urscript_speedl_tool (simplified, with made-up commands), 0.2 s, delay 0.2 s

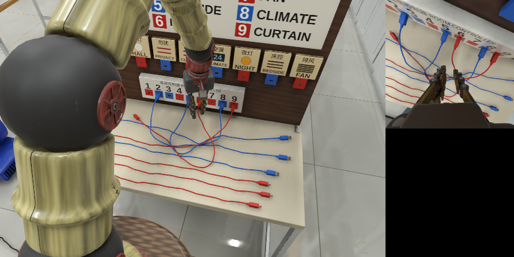R 11 683 701, -1 99 11, 98 -1 19, 20. Camera 820, -1 74 67, 100 1 0

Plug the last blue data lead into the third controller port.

speedl(in_tool([0.081, -0.220, 0.016, 0.07, -0.01, -0.67]), a=5)
rq_move(210)
